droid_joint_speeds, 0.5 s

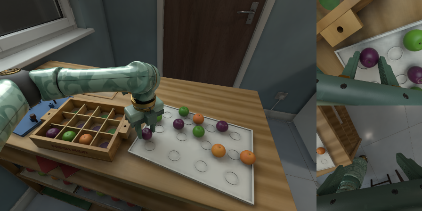R joints 136 52 -99 76 -131 143 149, 543 -384 302, 0 0 -100, 0 -100 0, 110. L joints 90 50 -81 114 119 -113 -21, 481 221 45, -1 0 -100, 86 -51 0, 40. Torso joints 216. Base. Head 26 41. Camera 198 37 456, 68 33 -66, 44 -90 0

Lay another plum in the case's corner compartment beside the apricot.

[0.00, 0.00, 0.00, 0.00, 0.00, 0.00, 0.00, 0.00, 0.39, 0.27, 0.01, 0.23, 0.52, -0.24, 0.13, 0.65, 0.000, 0.000, 0.000, 0.000, 0.00, 0.00]
